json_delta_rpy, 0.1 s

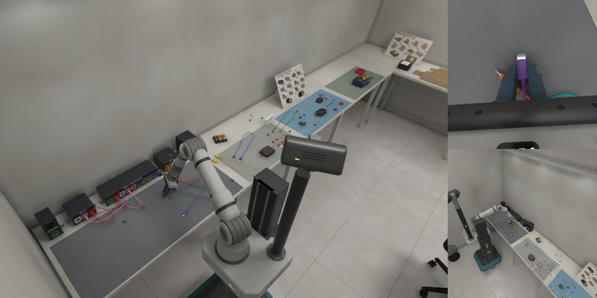R 32 -603 20, 39 -15 -91, -36 -93 0, 15. Base. Camera 617 432 1419, -54 -52 -66, -72 69 6

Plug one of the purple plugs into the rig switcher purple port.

{"arm": {"position": {"x": -0.6, "y": -3.4, "z": 12.9}, "rotation": {"roll": 0.0, "pitch": 0.0, "yaw": -0.7}, "grip": 0.00}}
